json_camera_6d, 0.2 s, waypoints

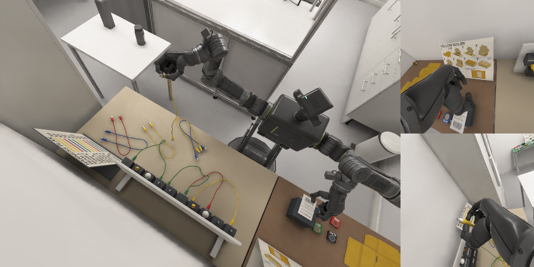R -134 -197 664, -52 85 -5, -85 -51 16, 2, tips 19 34 107, 19 57 109, 7 46 63, -11 44 55, -22 42 50. L 466 302 777, -37 42 83, -5 -90 43, 12, tips 17 -28 106, 17 -66 108, 7 -43 74, -10 -40 66, -22 -39 59. Base. Camera 1105, 9 -44 -89
{"right": {"position": [-0.134, -0.197, 0.664], "rotation": [-0.110, -0.125, -0.986, -0.848, -0.506, 0.159], "gripper": 0.002, "thumb": [0.019, 0.034, 0.107], "index": [0.019, 0.057, 0.109], "middle": [0.007, 0.046, 0.063], "ring": [-0.011, 0.044, 0.055], "little": [-0.022, 0.042, 0.050]}, "left": {"position": [0.466, 0.302, 0.777], "rotation": [-0.929, -0.117, -0.352, -0.051, -0.899, 0.434], "gripper": 0.012, "thumb": [0.017, -0.028, 0.106], "index": [0.017, -0.066, 0.108], "middle": [0.007, -0.043, 0.074], "ring": [-0.010, -0.040, 0.066], "little": [-0.022, -0.039, 0.059]}, "base": [0.000, 0.000, 0.000]}

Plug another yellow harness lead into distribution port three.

{"right": {"position": [-0.133, -0.197, 0.664], "rotation": [-0.113, -0.117, -0.987, -0.851, -0.501, 0.157], "gripper": 0.001, "thumb": [0.019, 0.044, 0.102], "index": [0.020, 0.045, 0.102], "middle": [0.007, 0.045, 0.062], "ring": [-0.010, 0.043, 0.056], "little": [-0.021, 0.042, 0.051]}, "left": {"position": [0.467, 0.303, 0.777], "rotation": [-0.928, -0.117, -0.353, -0.051, -0.900, 0.434], "gripper": 0.012, "thumb": [0.017, -0.028, 0.106], "index": [0.017, -0.065, 0.109], "middle": [0.007, -0.043, 0.074], "ring": [-0.010, -0.040, 0.066], "little": [-0.021, -0.039, 0.059]}, "base": [0.000, 0.000, 0.001]}
